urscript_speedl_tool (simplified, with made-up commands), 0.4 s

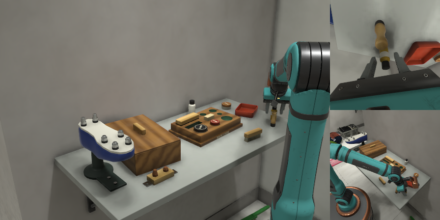R 471 596 1411, 9 90 43, -98 0 19, 50. Camera 640, -1 38 92, 100 2 0

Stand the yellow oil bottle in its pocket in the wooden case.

speedl(in_tool([0.002, -0.001, 0.001, -0.01, 0.00, -0.02]), a=5)
rq_move(209)
